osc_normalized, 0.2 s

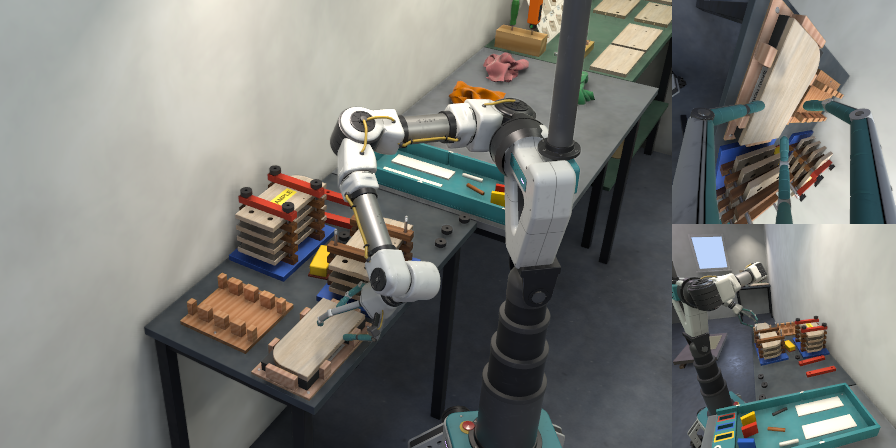R 467 59 112, 51 -45 -73, 53 -50 69, 67, tips 0 -40 199, 35 20 199, -35 21 199. Base. Camera 631 1567 1437, -9 -82 -57, -99 11 0

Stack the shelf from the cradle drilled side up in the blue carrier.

[0.037, -0.013, -0.177, -0.023, -0.005, 0.043, 0.23, 0.000, 0.000, 0.000, 0.000, 0.000, 0.000, 0.000, 0.000, 0.000, 0.000, 0.000, 0.000]
